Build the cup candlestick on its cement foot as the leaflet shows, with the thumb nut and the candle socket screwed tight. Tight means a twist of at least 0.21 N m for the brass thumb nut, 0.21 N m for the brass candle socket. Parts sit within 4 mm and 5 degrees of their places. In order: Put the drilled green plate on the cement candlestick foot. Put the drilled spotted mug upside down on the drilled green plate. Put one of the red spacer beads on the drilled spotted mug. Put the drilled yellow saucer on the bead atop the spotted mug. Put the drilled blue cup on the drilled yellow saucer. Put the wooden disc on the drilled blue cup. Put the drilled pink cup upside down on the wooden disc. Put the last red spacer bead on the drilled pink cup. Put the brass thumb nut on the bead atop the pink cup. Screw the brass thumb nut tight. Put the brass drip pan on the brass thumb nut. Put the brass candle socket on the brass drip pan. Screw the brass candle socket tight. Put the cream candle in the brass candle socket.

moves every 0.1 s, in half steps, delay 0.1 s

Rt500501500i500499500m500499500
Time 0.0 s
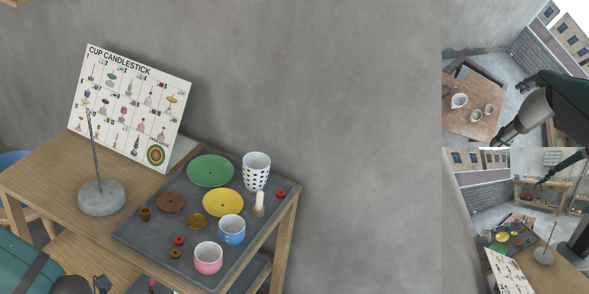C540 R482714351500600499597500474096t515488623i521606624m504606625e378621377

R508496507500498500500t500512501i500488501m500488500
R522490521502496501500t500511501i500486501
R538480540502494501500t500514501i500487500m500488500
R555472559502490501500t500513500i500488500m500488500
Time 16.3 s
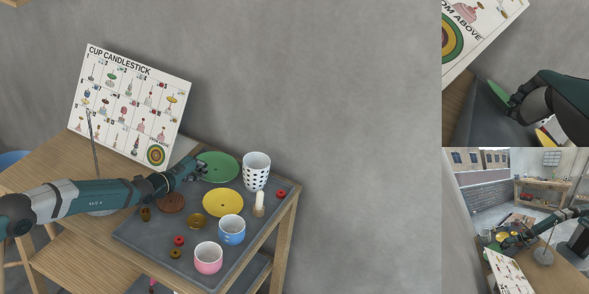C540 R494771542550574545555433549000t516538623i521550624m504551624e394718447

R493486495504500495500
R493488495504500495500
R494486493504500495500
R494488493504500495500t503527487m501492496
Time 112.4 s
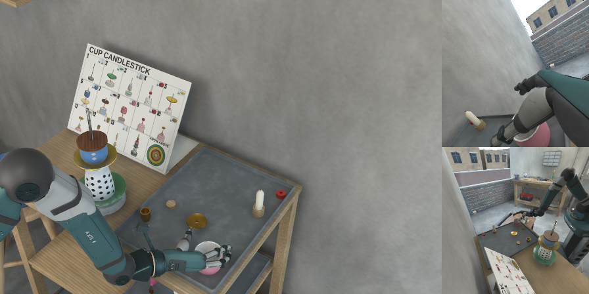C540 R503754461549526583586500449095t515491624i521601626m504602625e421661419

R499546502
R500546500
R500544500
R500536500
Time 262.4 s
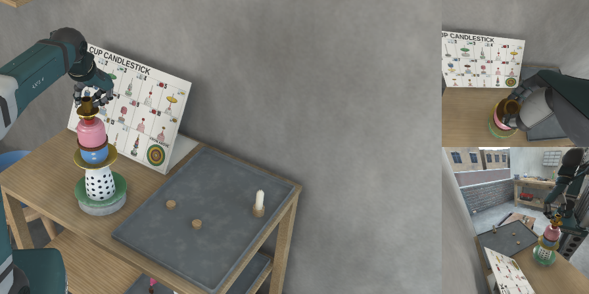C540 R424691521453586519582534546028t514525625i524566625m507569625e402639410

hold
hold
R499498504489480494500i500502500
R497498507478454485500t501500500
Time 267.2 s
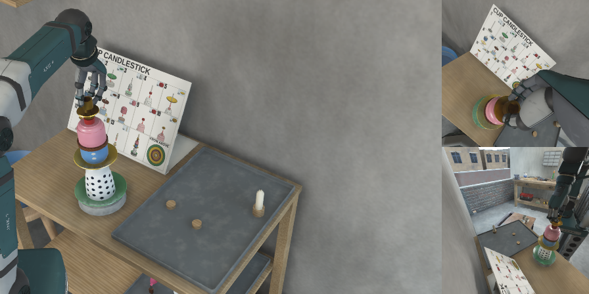C540 R423691522471593480552533579026t514527624i524566624m506568625e405642423

R505502487528586528500t501503500i500499500m500498500
R502504488523558519500t500499500i500501500m499500500
R500502496504514506500t500496500i500503500m500502500
R499500504485470490500t500495500i500504500m500503500
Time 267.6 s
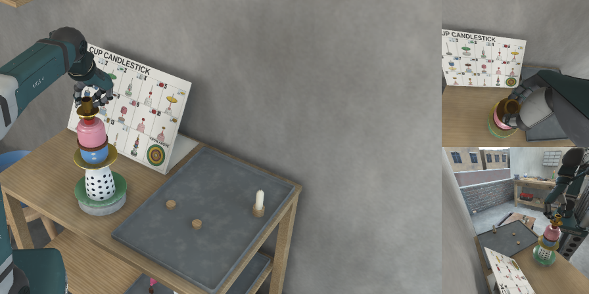C540 R423691521454587517581534548028t514526625i524568625m506570625e402639410

R496500511472430477500
R493500512470404472500i500501500
R489500511475392469500t501498500i500501500
R486500508484386468500i500501500
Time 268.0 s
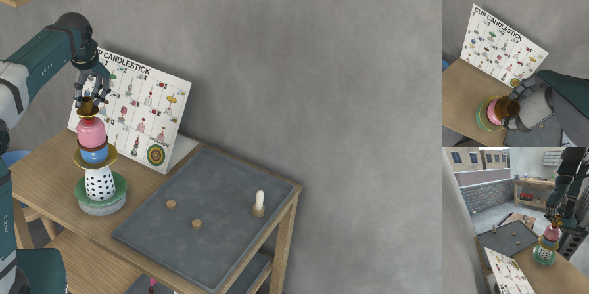C540 R423691521471593479551534579035t514522625i524571625m506573625e404641420

R486500503491386467500t501499500i500502500
R485500499497388467500t501506500i500496500m500496500
R485500494505390463500
R486500491510394461500m500496500
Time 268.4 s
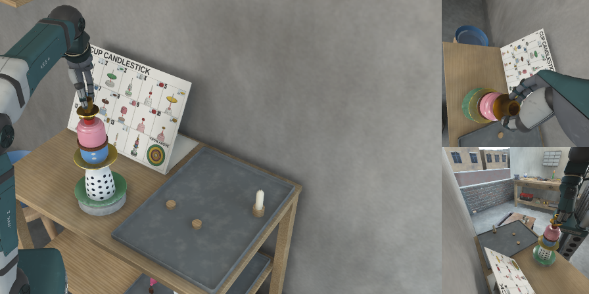C540 R423691522519593469484534593032t515523625i524570625m506571625e404642425

R489500489513414464500t499500500i500496500m500496500
R494502493514440473500t500502499i499500500m500499500
R495502496510468485500t500506498i499498499m500499499
Rt500510498i499497499m500498499
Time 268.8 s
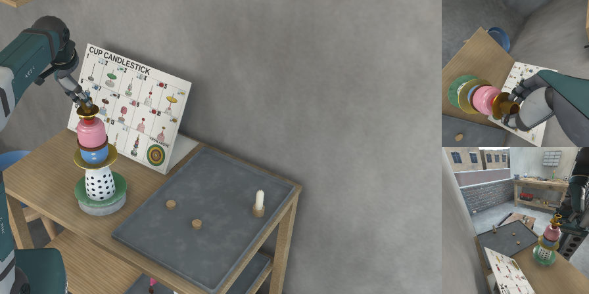C540 R422691521550586498444534575028t516525624i524568625m506568625e402640416

Rt499505499i500498499m500500499
Ri500498500m500499500
R500500500497504501500t499507499i500497500
R503498503492520510500t500508499m500498500
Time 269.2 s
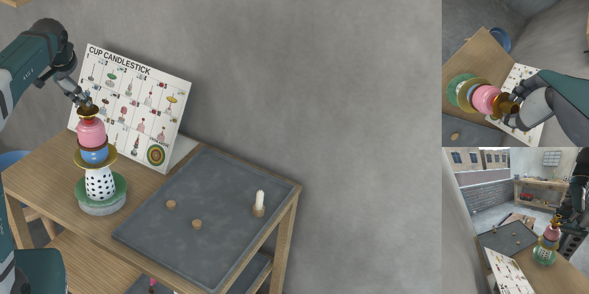C540 R422691521551586499443534575026t516526624i524568625m506567625e401640414

R505498508488544521500
R509498510486574531500t500508498i500495499m500497499
R512498509486596537500t500509498m500497499
R513500505492608538500t501511497m500496499
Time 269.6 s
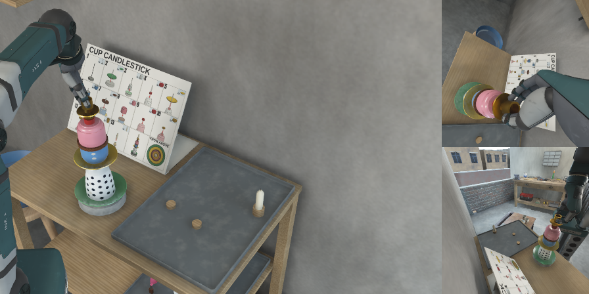C540 R422691521530592476470533590025t515526625i524566625m506567625e403641421

R515500501499612536500m500495499
R514500497505614534500t502513497i499496499
R513502494512612532500t502512497m500493498
R511502489520612531500i499497499m500494498
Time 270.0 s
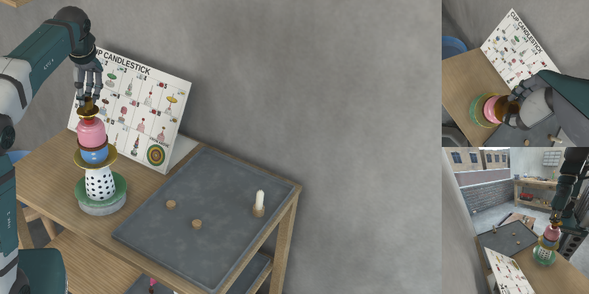C540 R423691522480594472538534586025t514527624i524565625m506568625e405642425

R507502486527606531500t502509498m500495499
R506502485528586528500t501503500i500499500m500498500
R502504488523556519500t501499500i500501500m500501500
R500502496503510503500t500497500i500503500m500503500
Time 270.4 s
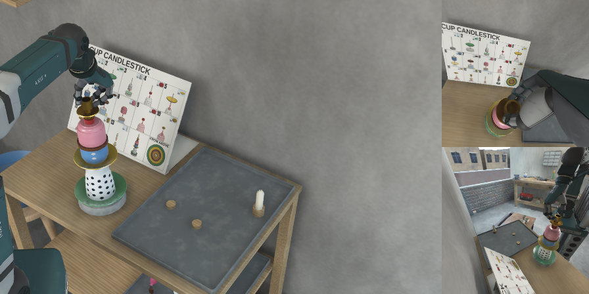C540 R423691521454587516581534549026t514526625i524566625m507570625e402639410

R499500504485468490500t500495500i500505500m500504500
R496502511472430477500
R493500512470404472500t500496500i500503500m500501500
R489498511476390468500t501498500i500502500m500499500
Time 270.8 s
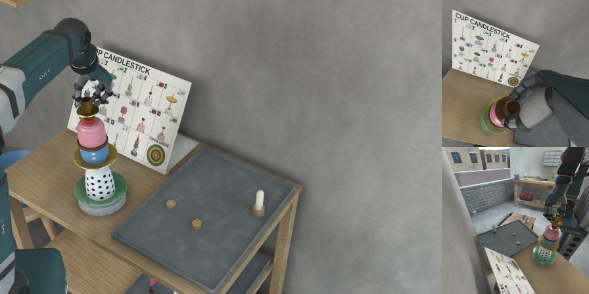C540 R423691521463592490564534569035t514522625i524571625m507573625e404640416

R486500508484386468500
R485500501491388467500
R485500499497388467500t500506500i500496500m500496500
R485500494505388463500t500506500
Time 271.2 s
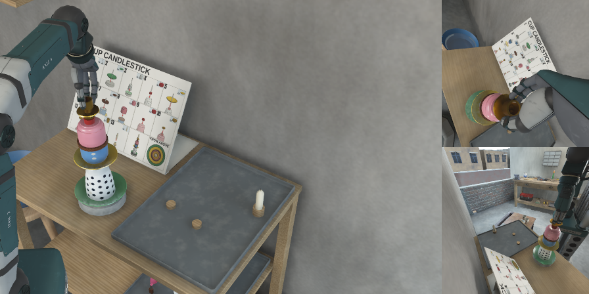C540 R423691522507594466501534594036t515521625i524572625m507572625e405642426

R486500493510394461500t500506500i500496500m500496500
R489500489513416464500t500501500i500496501m500496501
R494502493514444475500t500502499i499500500m499500500
R498500499502488494500t500506498i499498499m500499499
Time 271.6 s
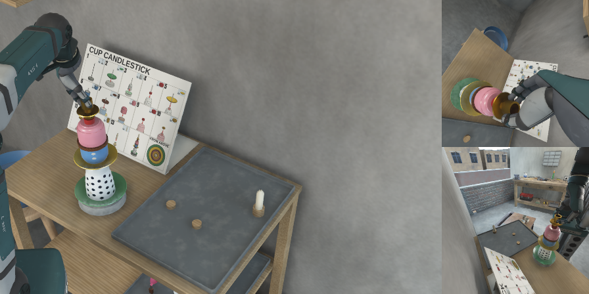C540 R422691521547588493448534579028t515525625i524568626m507568626e402641418

R502498505490532515500t500511497i499496498m500498498
R507500509486572531500m500496499
R510498508488598538500i500496499
R512498507492610538500t501511497i500496499
